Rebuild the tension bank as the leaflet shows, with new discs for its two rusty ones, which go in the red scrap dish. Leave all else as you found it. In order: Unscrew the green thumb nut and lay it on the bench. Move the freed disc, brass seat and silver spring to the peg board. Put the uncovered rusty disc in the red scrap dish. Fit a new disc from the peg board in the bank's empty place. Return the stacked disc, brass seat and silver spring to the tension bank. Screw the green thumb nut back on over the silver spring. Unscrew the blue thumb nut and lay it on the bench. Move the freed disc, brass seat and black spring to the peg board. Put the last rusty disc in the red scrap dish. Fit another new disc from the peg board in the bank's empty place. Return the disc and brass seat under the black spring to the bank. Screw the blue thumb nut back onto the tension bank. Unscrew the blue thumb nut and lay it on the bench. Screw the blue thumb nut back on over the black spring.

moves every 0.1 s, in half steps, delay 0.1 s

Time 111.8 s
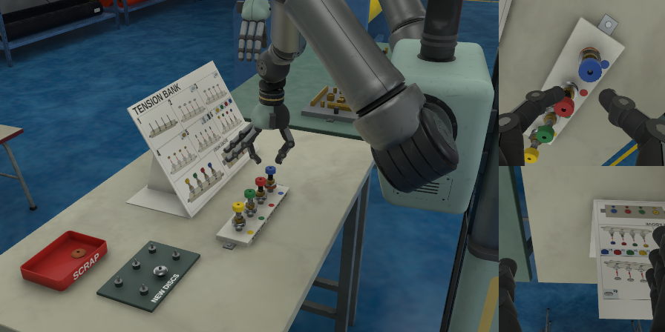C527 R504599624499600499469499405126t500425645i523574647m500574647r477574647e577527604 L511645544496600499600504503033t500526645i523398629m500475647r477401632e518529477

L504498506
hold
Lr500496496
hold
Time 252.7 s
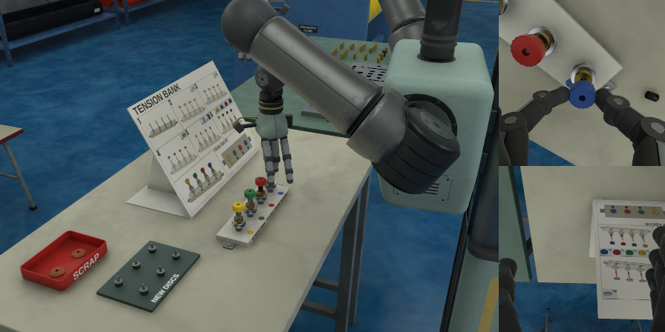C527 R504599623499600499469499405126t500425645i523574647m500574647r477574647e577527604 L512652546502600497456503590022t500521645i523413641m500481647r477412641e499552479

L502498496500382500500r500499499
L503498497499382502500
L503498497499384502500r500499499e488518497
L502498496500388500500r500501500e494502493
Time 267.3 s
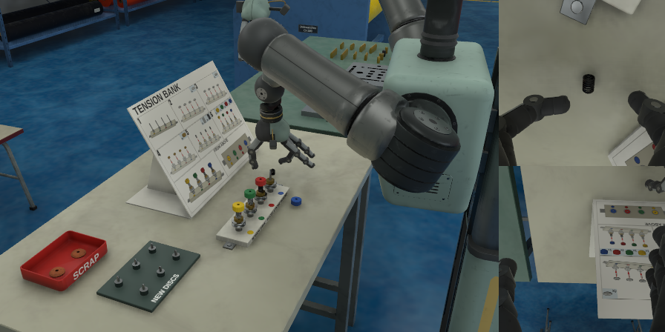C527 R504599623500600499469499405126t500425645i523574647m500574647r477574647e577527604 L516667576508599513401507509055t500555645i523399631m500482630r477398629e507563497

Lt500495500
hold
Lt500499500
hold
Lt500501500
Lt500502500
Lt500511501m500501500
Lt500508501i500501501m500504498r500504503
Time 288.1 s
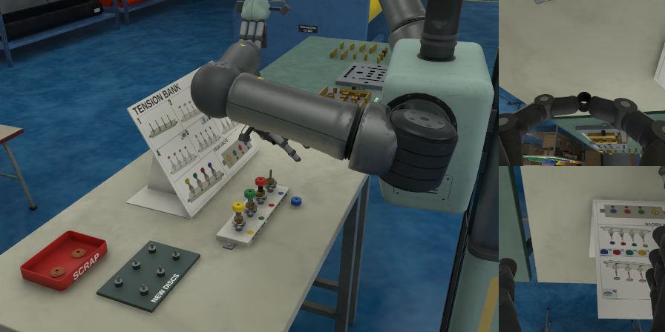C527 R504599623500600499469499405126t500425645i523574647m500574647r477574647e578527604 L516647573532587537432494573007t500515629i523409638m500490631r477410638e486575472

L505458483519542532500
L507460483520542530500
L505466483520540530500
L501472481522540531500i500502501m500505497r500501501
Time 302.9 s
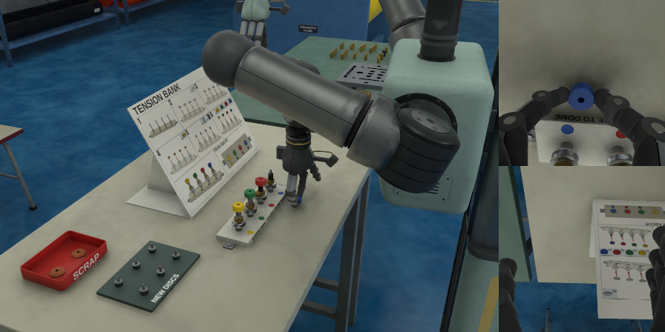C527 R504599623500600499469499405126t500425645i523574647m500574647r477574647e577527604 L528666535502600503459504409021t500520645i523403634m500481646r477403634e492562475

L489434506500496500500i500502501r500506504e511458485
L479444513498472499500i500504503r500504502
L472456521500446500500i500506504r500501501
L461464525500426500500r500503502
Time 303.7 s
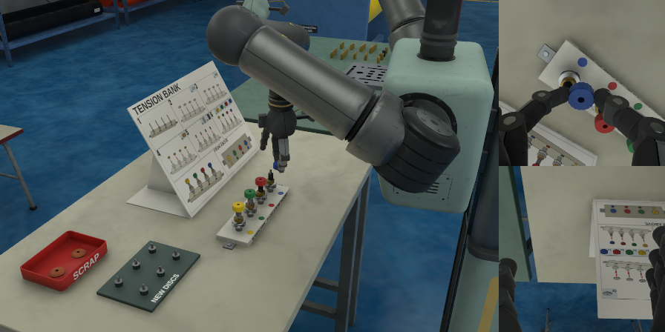C527 R504599623500600499469499405126t500425645i523574647m500574647r477574647e577527604 L515647544499600503535503406021t500520645i523412640m500481646r477412640e496553474

L485518509
L492516503501498503500
hold
L502498496
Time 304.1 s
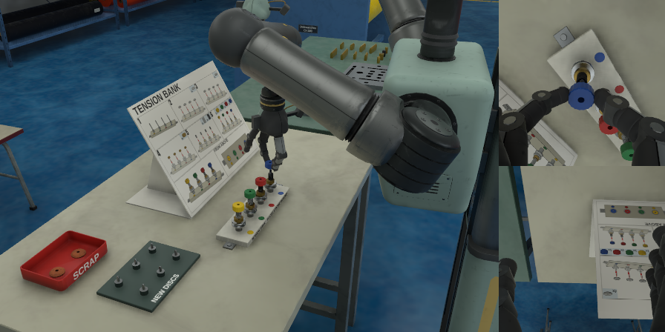C527 R504599623500600499469499405126t500425645i523574647m500574647r477574647e577527604 L512649546499600503547503412021t500520645i523413641m500481646r477413640e495555476

hold
hold
L503500499
hold
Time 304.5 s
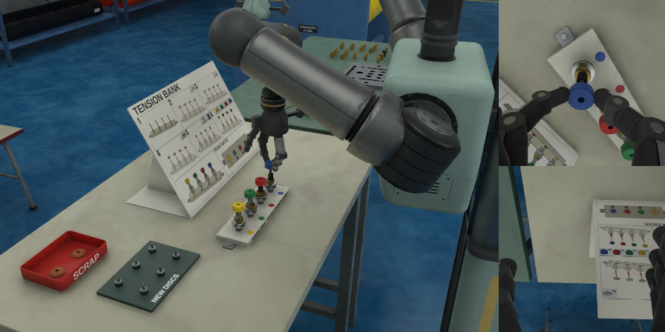C527 R504598623499600499469499405126t500425645i523574647m500574647r477574647e578527604 L512649546498600503547503412021t500520645i523413641m500481646r477413640e495555476

L503500497
L503502497
L503504497
L502506496
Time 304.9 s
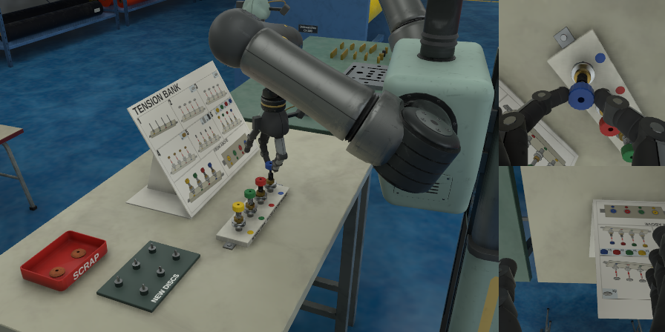C527 R504599623500600499469499405126t500425645i523574647m500574647r477574647e577527604 L512650546498600503547503412021t500520645i523413641m500481646r477413640e495555476

L502504496
hold
hold
L501504498500546500500
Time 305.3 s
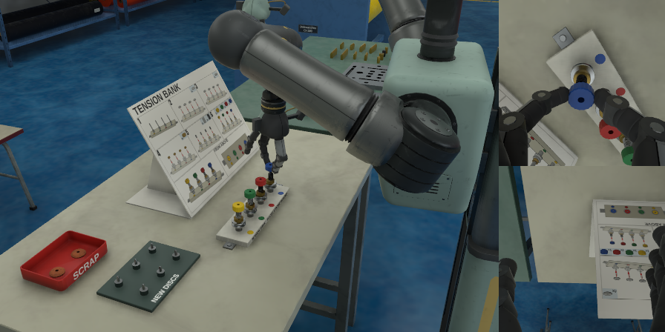C527 R504599623500600499469499405126t500425645i523574647m500574647r477574647e577527604 L512651546498600503547503412021t500520645i523413641m500481646r477413640e495556476

L501510498500592500500e508486501
L502508496500608500500e513478501
L501500498500608500500e514476502
L501500498500610500500
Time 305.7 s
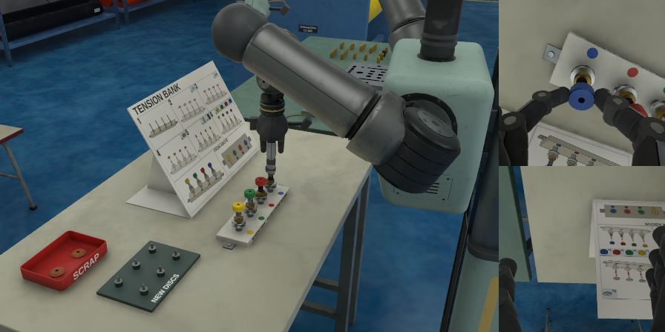C527 R504598623500600499469499405126t500425645i523574647m500574647r477574647e577527604 L512652546501600503473503404021t500520645i523413641m500482646r477413640e497551476

L500500500500608500500
L500498500500610500500t500495498m500505499r500501501e522474509
L502500501500610500500
L502500501500610500500e527474513
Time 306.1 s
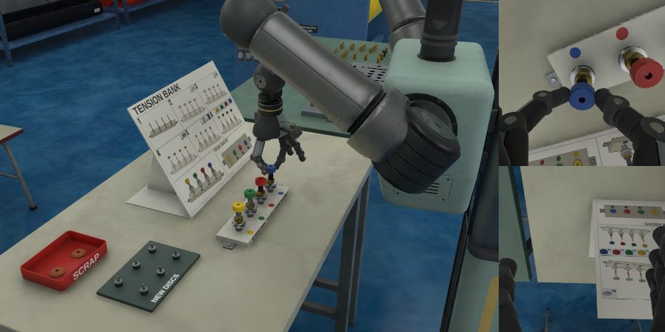C527 R504598623500600500469499405126t500425645i523574647m500574647r477574647e577527604 L512653545503600501411503455021t500521645i523413641m500482646r477413641e502546477

L502498501501608498500
L503498499500608500500e532474516
L503500499500610500500
L504500500500608500500
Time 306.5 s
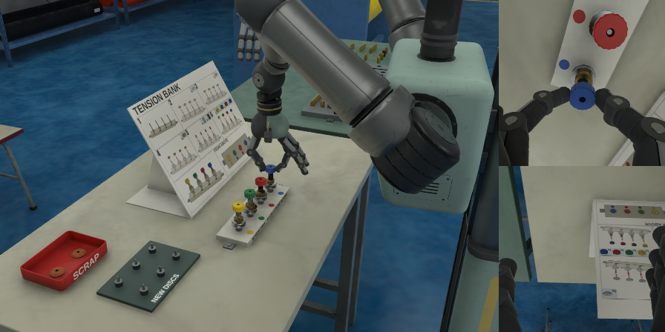C527 R504599623500600499469499405126t500425645i523574647m500574647r477574647e577527604 L512653546503600498406503535021t500521645i523413641m500482646r477414641e509540480

L504498500500608500500e522488514
L504498500500608500500e511498511
L504500500500608500500e505502509
L505500498500608500500e506500507
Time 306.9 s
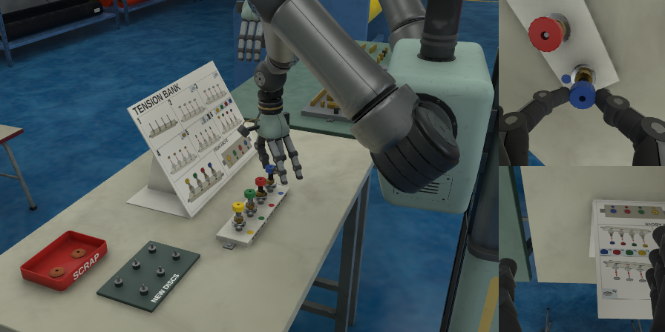C527 R504599623500600499469499405126t500425645i523574647m500574647r477574647e577527604 L512653546501600497463504593020t500520645i523413641m500482646r477414641e512538483

L503498497500608500500e505500504
L503498497500610500500e503500503
L505500498500610500500e501500503
L503500497500608500500e501500503
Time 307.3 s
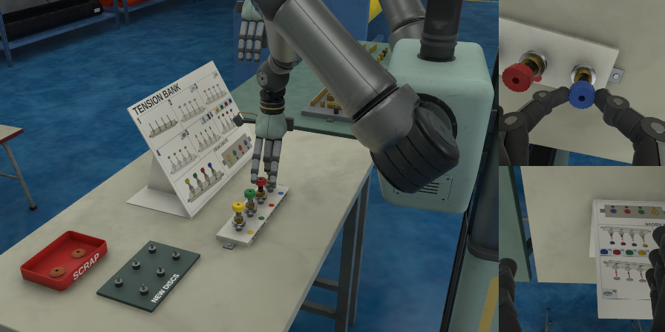C527 R504598623500600499469499405126t500425645i523574647m500574647r477574647e577527604 L512653546498600497543504590021t500520645i523413641m500481647r477414641e513537483

L503498497500610500500e500500500
L503498497500610500500e496502498
L503500497500610500500e501498498
L503500497500610500500e501498498
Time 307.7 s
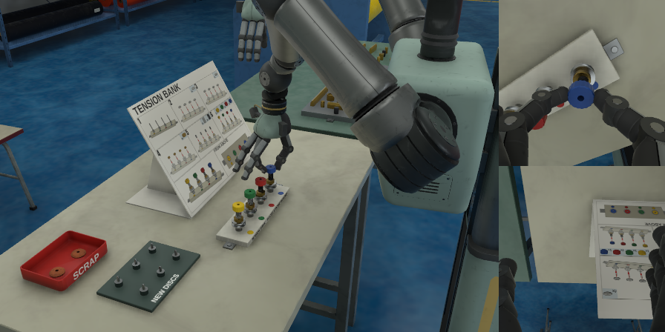C527 R504599623500600499469499405126t500425645i523574647m500574647r477574647e577527604 L512653546497600499596504529021t500519645i523413641m500481647r477414641e514536482

L502498496500606500500t500497499m500505498
L502498496500580500500t500499500m500502500
L501498498500546500500t500501500m500500501
L503500499500480500500m500499500
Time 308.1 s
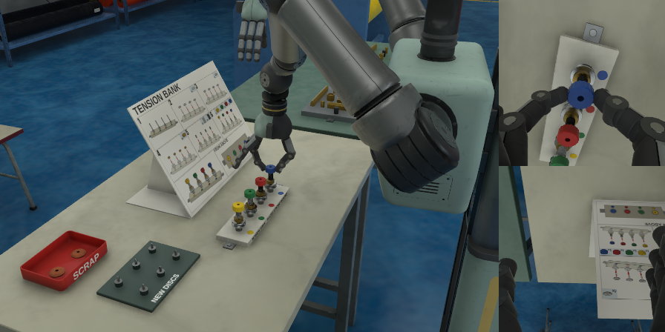C527 R504599623500600499469499405126t500425645i523574647m500574647r477574647e577527604 L512653546496600501596504472022t500520645i523413641m500480647r477414641e515534482

L501500498500420500500t500501500
L501500498501392498500t500502500m500499499
L501498498500386500500t500504500m500497500
L502498496500388500500t500505500m500496500
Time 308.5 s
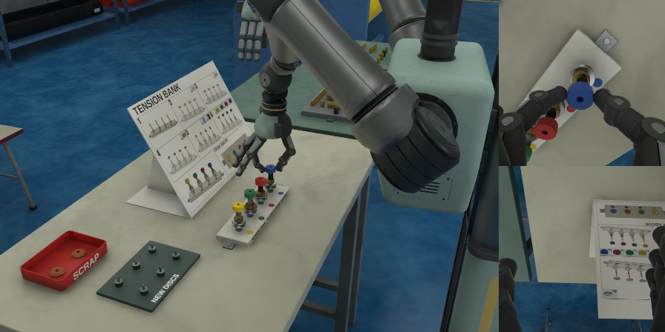C527 R504599623500600499469499405126t500425645i523574647m500574647r477574647e577527604 L512653546497600498592503540026t500522645i523413641m500478647r477414641e510539482

L503498497502386501500i500496497m500497500r500495497
L501498498499390502500i500490493m500499500r500490493
L501498498500388500500i500489492r500488492
L501498498500390500500t500501500i500490493r500490492e477530497
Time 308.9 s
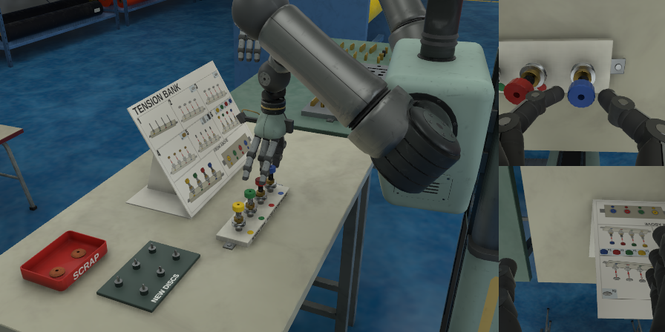C527 R504598623499600499469499405126t500425645i523574647m500574647r477574647e577527604 L512653546499600497530503595033t500525645i523405635m500475647r477405635e504546481

L502500496500388500500i500494495r500493495
L502500496500388500500i500496497
L501498498500388500500r500497498
L501498498499390502500i500498499
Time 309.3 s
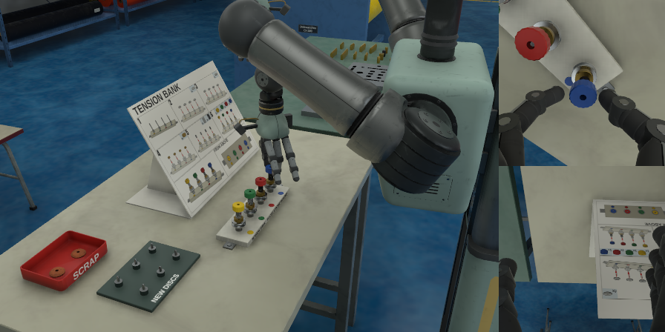C527 R504598623499600499469499405126t500425645i523574647m500574647r477574647e577527604 L512653546502600497447504585033t500526645i523398630m500475647r477398630e498554479

L501498498499388502500e483528495
L502498496500386500500e490510494
L502498496502388501500i500499499e492506492
L502498496502386501500e494502493
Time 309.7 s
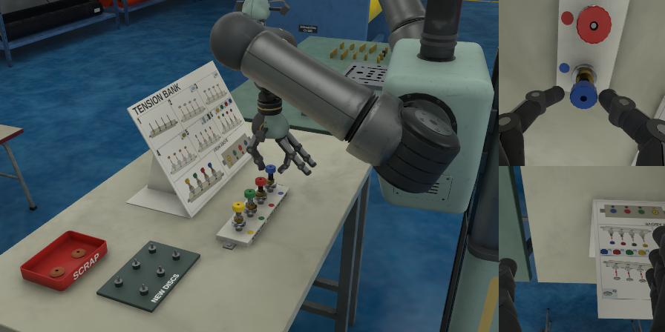C527 R504598623499600499469499405126t500425645i523574647m500574647r477574647e578527604 L512653546503600499404504526033t500526645i523399630m500475647r477399630e496557478

L503500497500388500500r500498498e494506493
L501498498500386500500e492512494
L501498498500390500500e495506496
L502498496500388500500e497502497
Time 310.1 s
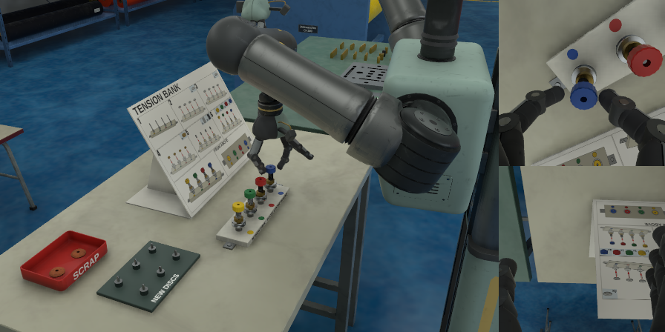C527 R504599623500600499469499405126t500425645i523574647m500574647r477574647e577527604 L512653546503600502423503436033t500526645i523399630m500475647r477399631e494558476

L503500497500388500500e501496498
L503500497502386501500e500500500
L501498498502386501500t500498500i500499499m500503500r500498498e502496501
L502498496500386500500t500495500m500506500
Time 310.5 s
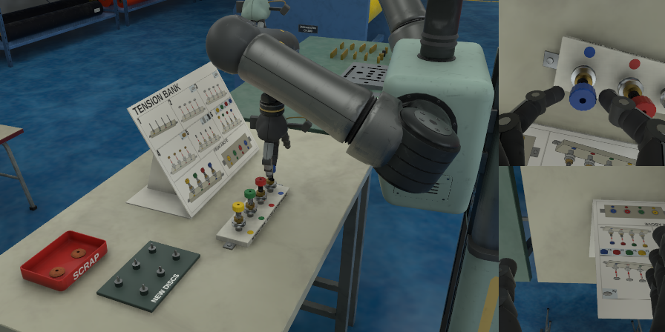C527 R504598623500600499469499405126t500425645i523574647m500574647r477574647e577527604 L512653546500600503487503401033t500526645i523399630m500475647r477399631e494558476

L502498496500394500500m500506500e496516505
L503500499500434500500t500495500m500506499r500498498
L501498498500476500500t500495500i500498498m500501499
L502498496t500495500
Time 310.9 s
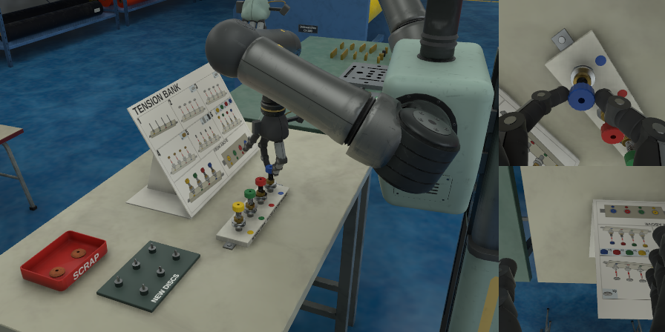C527 R504599623500600499469499405126t500425645i523574647m500574647r477574647e577527604 L512653546499600502547503412022t500521645i523399631m500481647r477400631e493560477

Lt500498500m500505499r500498498
L502498496502510501500t500497499i500501501m500509498r500501500
L501498498500550500500i500503503r500503502
L501498498500594500500t500496498i500504503m500509497r500503503e509478499
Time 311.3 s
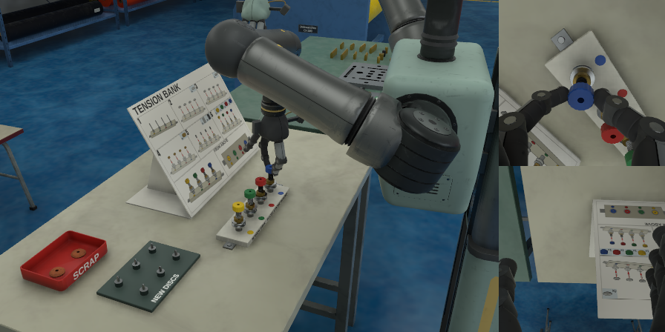C527 R504599623500600499469499405126t500425645i523574647m500574647r477574647e577527604 L512653546499600503532503405021t500520645i523401633m500481647r477404635e494559476

L502498496500616500500i500504503r500501501
L502498496500616500500i500504503m500508498
L501498498500620500500i500505503r500501501e518472503
L501498498500618500500
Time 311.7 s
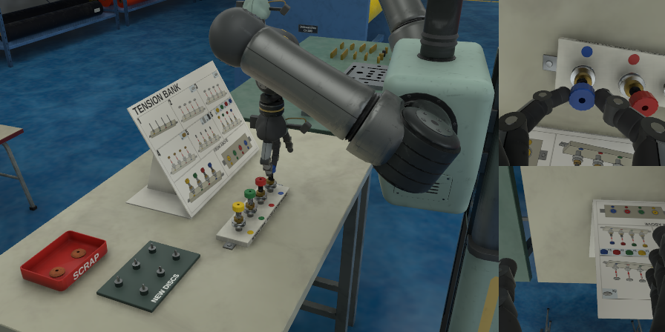C527 R504599623499600499469499405126t500425645i523574647m500574647r477574647e578527604 L512653546501600503457503410020t500520645i523406636m500482647r477405636e495555476

L501498498500616500500i500504503m500507498
L501498498500616500500i500505503m500506498e525470513
L502498501500618500500
L502498501500618500500i500502501
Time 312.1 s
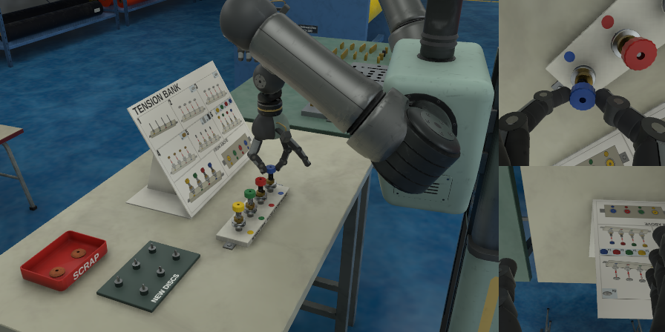C527 R504598623500600500469499405126t500425645i523574647m500574647r477574647e577527604 L512653546503600500401503488020t500521645i523413640m500483647r477406636e502546478

L502498501500620500500e536470517
L502500501500620500500
L504498500500620500500
L504498500500616500500e538472518
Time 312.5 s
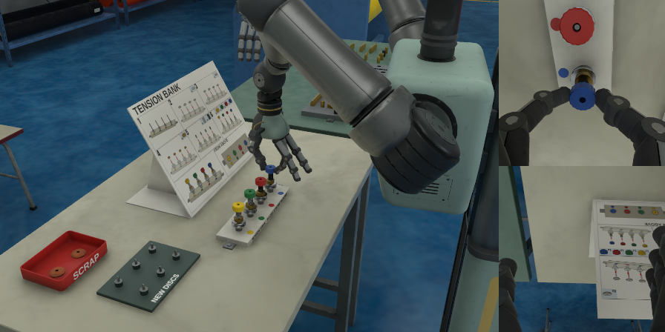C527 R504599623500600499469499405126t500425645i523574647m500574647r477574647e577527604 L512653546502600497422503563020t500521645i523413640m500482647r477406636e508541481

L504500500501614498500
L504498500501612498500
L505498498500612500500e518494508
L507498499500614500500e503502503
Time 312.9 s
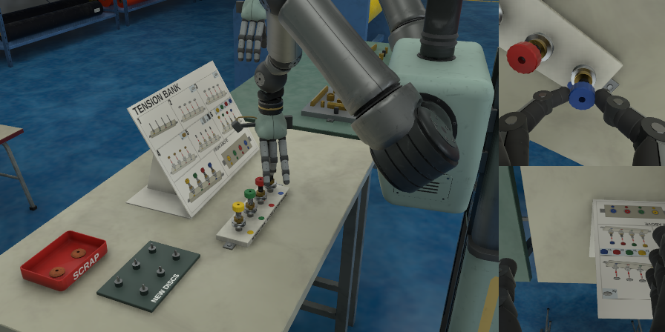C527 R504599623500600499469499405126t500425645i523574647m500574647r477574647e577527604 L512653546499600496508504600021t500520645i523413640m500482647r477406636e517535484

L505498498500614500500e496504500
L505500498500614500500e496502500
L506500496500612500500e502498501
L506498496500612500500e499500497
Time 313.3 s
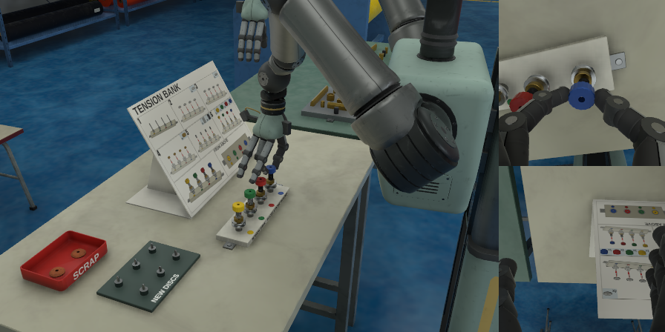C527 R504599623500600499469499405126t500425645i523574647m500574647r477574647e578527604 L512653546497600498574504567021t500520645i523413640m500481647r477406636e516535484

L504498495500614500500
L504498495501614498500e500498496
L503498497500596500500t500498500m500504499e491504496
L502500496500568500500t500501500m500501500e486508496
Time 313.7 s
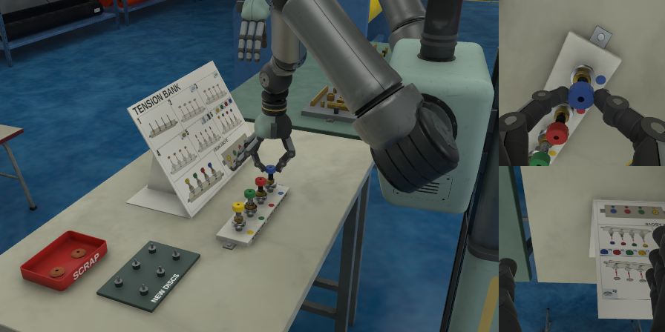C527 R504598623500600499469499405126t500425645i523574647m500574647r477574647e577527604 L512653546496600501598504482021t500520645i523413640m500481647r477406636e517534483

L503500497500516500500m500499500
L503498497500448500500t500501500
L502498496500402500500t500501500m500499500
L501500498500386500500t500502500
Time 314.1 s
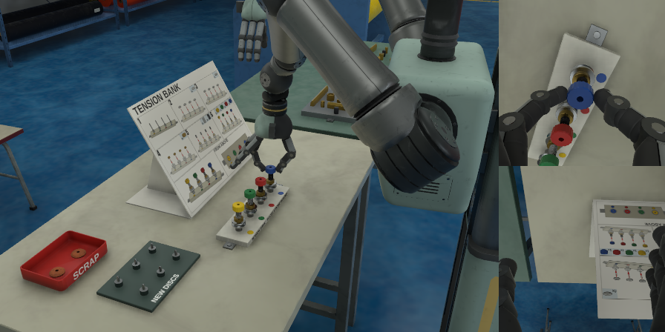C527 R504599623499600499469499405126t500425645i523574647m500574647r477574647e577527604 L512653546496600500600504508024t500521645i523413640m500479647r477406636e513537482

L501500498500386500500t500505500m500496499
L503498497500388500500m500496499
L503498499502386501500t500503500i500496497r500498498
L501498498502388501500i500490494m500499500r500495496
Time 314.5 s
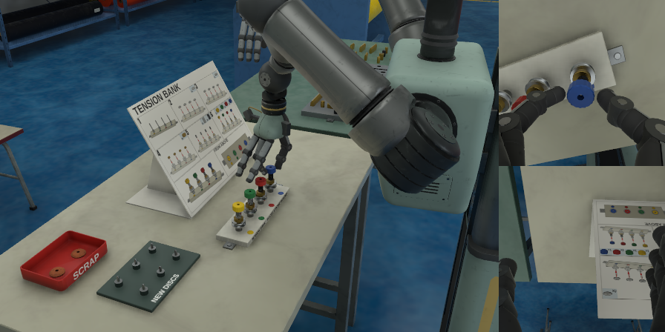C527 R504599623499600499469499405126t500425645i523574647m500574647r477574647e577527604 L512653546498600497558503582032t500525645i523412640m500475646r477406636e506544481

L499498497500390500500t500501500i500489492r500493494
L501498498500388500500i500490493r500494495
L501500498500388500500i500494495r500497497
L501498498500388500500i500496497r500496497e482526497
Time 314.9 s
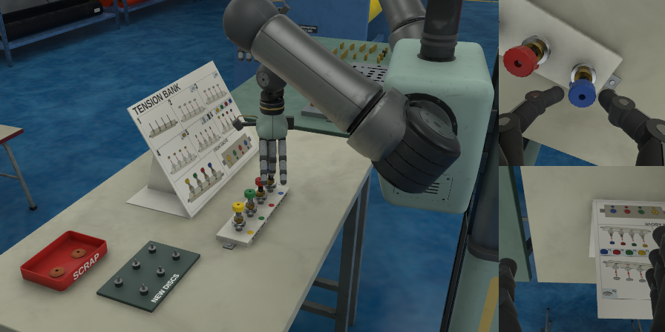C527 R504599623499600499469499405126t500425645i523574647m500574647r477574647e577527604 L512653546501600497477503597033t500526645i523400631m500475647r477400632e500551480

L502498496500388500500i500498498e488518497
L502498496500388500500
L502498496500390500500
L502500496500390500500e484524496
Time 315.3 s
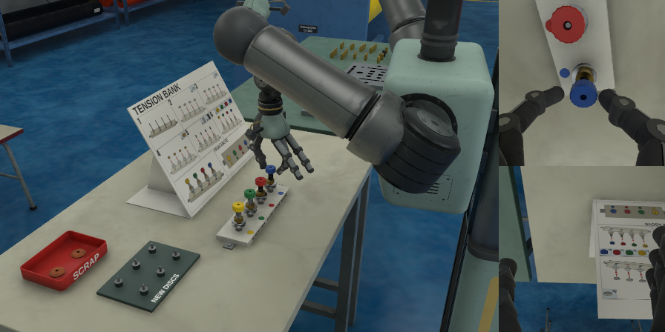C527 R504598623499600499469499405126t500425645i523574647m500574647r477574647e577527604 L512653546503600499411504546033t500526645i523398630m500475647r477398629e496557478

L502500496500390500500e492510494
L503498499500386500500e498500495
L503498499500386500500
L502498496500386500500e495504496
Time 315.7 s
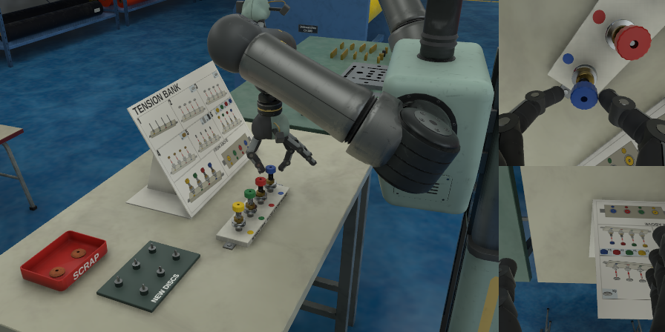C527 R504599623499600499469499405126t500425645i523574647m500574647r477574647e577527604 L512653546503600501407503464033t500526645i523398629m500475647r477397629e494559476

L502500496500386500500e497502497
L502498496500388500500e499498497
L502498496500390500500e498502499
L501498498502390501500e502496501
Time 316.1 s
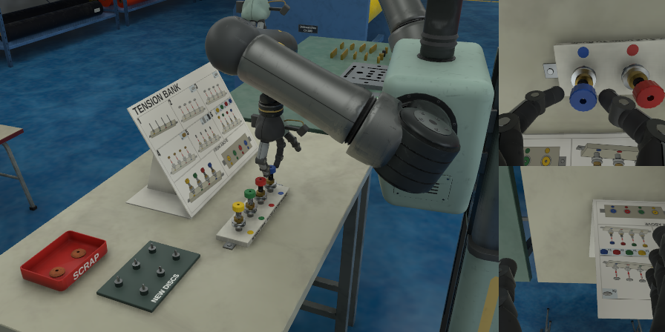C527 R504598623500600499469499405126t500425645i523574647m500574647r477574647e577527604 L512653546502600503457503410033t500526645i523398629m500475647r477397629e494558476

L503500497502388501500t500497500m500503500e503500503
L502498496500388500500t500495500m500505500
L502498496500414500500m500505500e500506506
L501498498500458500500t500495500m500505500
